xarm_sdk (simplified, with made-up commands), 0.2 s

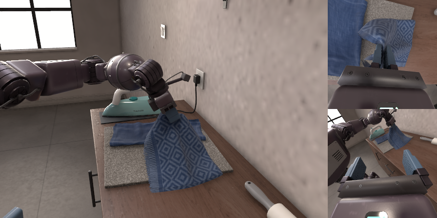R 537 -61 1165, -25 97 -7, 97 24 -8, 94. L 486 565 1027, 36 31 -88, 64 -77 -1, 9. Camera 832 -158 1395, -43 81 -39, 88 47 1
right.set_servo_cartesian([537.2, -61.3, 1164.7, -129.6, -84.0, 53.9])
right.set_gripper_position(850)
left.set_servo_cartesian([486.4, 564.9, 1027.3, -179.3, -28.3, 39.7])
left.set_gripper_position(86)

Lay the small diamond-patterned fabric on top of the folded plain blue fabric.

right.set_servo_cartesian([537.2, -61.1, 1164.2, -129.6, -84.0, 53.9])
left.set_servo_cartesian([471.1, 581.4, 1033.8, -177.9, -28.3, 39.4])
left.set_gripper_position(51)
